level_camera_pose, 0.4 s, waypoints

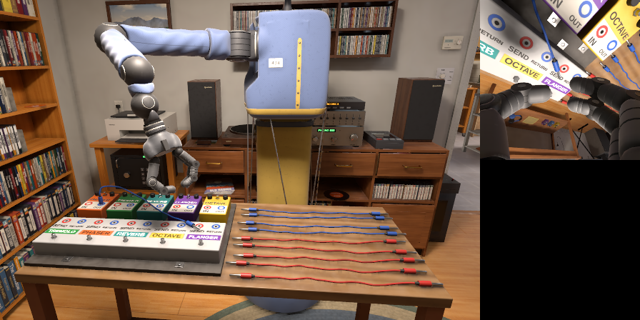R -185 363 791, 34 92 -18, 82 -20 54, 22, tips 0 -23 159, 15 22 160, -15 21 160. Base. Camera 537, 0 33 95, 100 1 0
R454591448534592482582480554022t500500500i500500500m500500500 B500500500

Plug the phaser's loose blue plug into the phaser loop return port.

R461611444522597486553500585023
